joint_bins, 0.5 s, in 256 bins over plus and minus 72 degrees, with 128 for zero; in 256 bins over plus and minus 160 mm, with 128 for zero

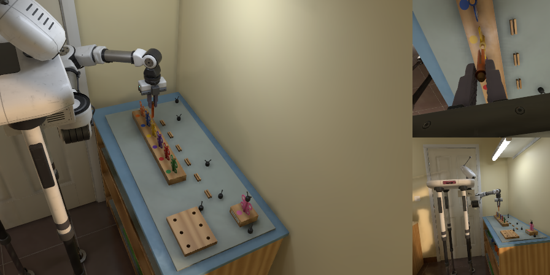R joints -86 101 72 124 70 98 50, 587 138 219, 0 -1 -100, 100 -1 0, 13. Torso joints 620. Base. Camera 155 -1020 1117, 40 64 -66, 88 -46 9

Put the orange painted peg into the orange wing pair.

114 128 134 107 133 129 164 1 128 128 128 128
